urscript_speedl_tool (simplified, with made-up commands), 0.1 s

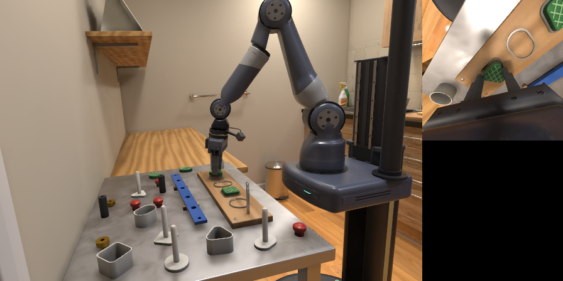R 4 294 906, -11 99 3, -26 0 -97, 45. Base. Camera 342, -1 20 98, 100 6 0

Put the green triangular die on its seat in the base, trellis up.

speedl(in_tool([0.004, -0.003, 0.033, 0.01, 0.00, 0.04]), a=5)
rq_move(173)
set_base([0.000, 0.000, 0.00])
